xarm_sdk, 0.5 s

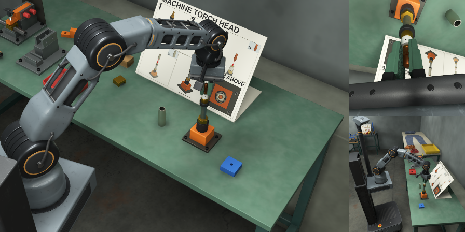R 485 -326 224, 0 0 -100, -23 97 0, 10. Base. Camera -646 -593 1261, 67 21 -71, 33 -94 3
arm.set_servo_cartesian([485.2, -326.3, 223.6, -179.8, 0.1, -167.0])
arm.set_gripper_position(90)
base.move(0.0, 0.0, 0.0)

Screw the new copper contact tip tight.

arm.set_servo_cartesian([485.4, -326.9, 223.4, -179.9, 0.0, -233.5])
arm.set_gripper_position(0)
base.move(0.2, 0.0, 0.0)
